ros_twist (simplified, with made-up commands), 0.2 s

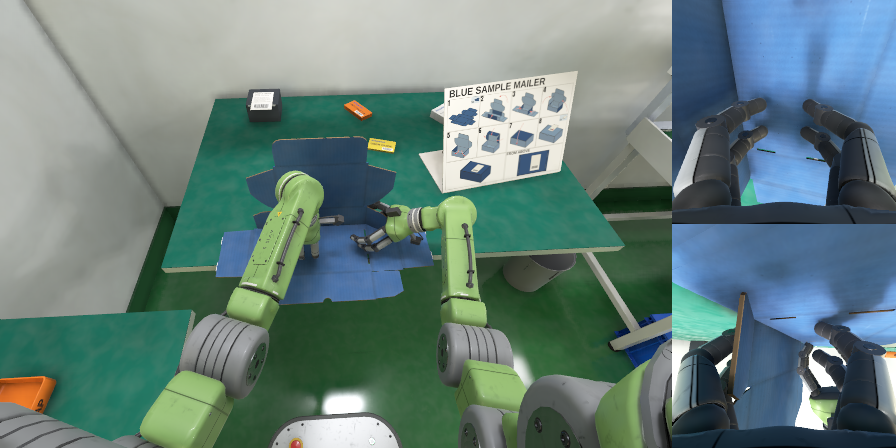R 604 -105 33, 33 74 -58, -93 36 -7, 70, tips 19 -44 147, 18 42 147, -18 43 146, -18 -43 147. L 571 43 23, 20 -1 -98, -98 0 -20, 40, tips 18 28 147, 18 -27 147, -18 -27 147, -18 29 147. Base. Camera 104 -5 721, 60 -3 -80, -5 -100 0

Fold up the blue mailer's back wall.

right_twist: {linear: {x: -0.001, y: -0.001, z: -0.029}, angular: {x: 0.00, y: 0.00, z: 0.00}}
right_gripper: {position: 0.070}
right_thumb: {thumb_x: 0.000, thumb_y: 0.000, thumb_z: 0.000}
right_index: {index_x: 0.000, index_y: 0.000, index_z: 0.000}
right_middle: {middle_x: 0.000, middle_y: 0.000, middle_z: 0.000}
right_ring: {ring_x: 0.000, ring_y: 0.000, ring_z: 0.000}
left_twist: {linear: {x: -0.002, y: 0.001, z: 0.002}, angular: {x: 0.00, y: 0.00, z: 0.00}}
left_gripper: {position: 0.046}
left_thumb: {thumb_x: 0.000, thumb_y: 0.000, thumb_z: 0.000}
left_index: {index_x: 0.000, index_y: 0.000, index_z: 0.000}
left_middle: {middle_x: 0.000, middle_y: 0.000, middle_z: 0.000}
left_ring: {ring_x: 0.000, ring_y: -0.006, ring_z: 0.001}
cmd_vel: {linear: {x: 0.000, y: 0.000}, angular: {z: 0.00}}
